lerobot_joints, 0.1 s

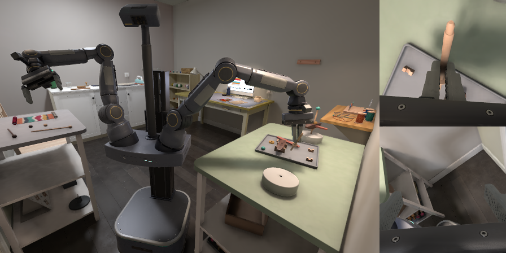R joints 25 -19 -8 104 36 83 117, 332 -290 321, 50 66 -57, 51 -75 -42, 110. L joints 64 23 -35 63 26 70 79, 130 757 132, 17 15 -97, -3 -99 -16, 7. Torso joints 434. Base. Camera 903 418 444, -92 -18 -35, -19 98 1
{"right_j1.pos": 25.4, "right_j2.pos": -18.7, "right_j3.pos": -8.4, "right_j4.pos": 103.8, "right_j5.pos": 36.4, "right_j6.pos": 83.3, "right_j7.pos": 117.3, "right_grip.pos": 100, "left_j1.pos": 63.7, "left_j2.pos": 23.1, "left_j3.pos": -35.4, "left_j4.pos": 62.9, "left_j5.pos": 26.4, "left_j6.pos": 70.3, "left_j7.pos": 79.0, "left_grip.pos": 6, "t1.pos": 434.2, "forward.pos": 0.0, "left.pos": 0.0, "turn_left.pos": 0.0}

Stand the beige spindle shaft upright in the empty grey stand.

{"right_j1.pos": 25.4, "right_j2.pos": -18.7, "right_j3.pos": -8.5, "right_j4.pos": 103.8, "right_j5.pos": 36.5, "right_j6.pos": 83.4, "right_j7.pos": 117.2, "right_grip.pos": 100, "left_j1.pos": 64.6, "left_j2.pos": 14.3, "left_j3.pos": -32.0, "left_j4.pos": 75.0, "left_j5.pos": 37.8, "left_j6.pos": 67.5, "left_j7.pos": 79.3, "left_grip.pos": 0, "t1.pos": 434.2, "forward.pos": -0.1, "left.pos": 0.0, "turn_left.pos": 0.0}
